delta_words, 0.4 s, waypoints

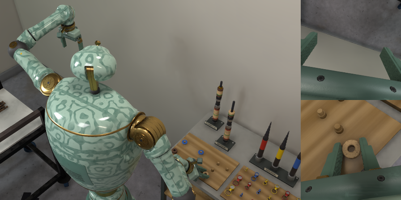R 263 1509 1017, 74 65 16, 22 -1 -97, 30. L -426 1058 1504, 0 100 0, -84 0 54, 110. Base. Camera 1536, -1 69 72, 100 1 0

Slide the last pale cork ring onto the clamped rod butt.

R up 17 away 1 tipaway 0 close 9 L right 0 B500500500
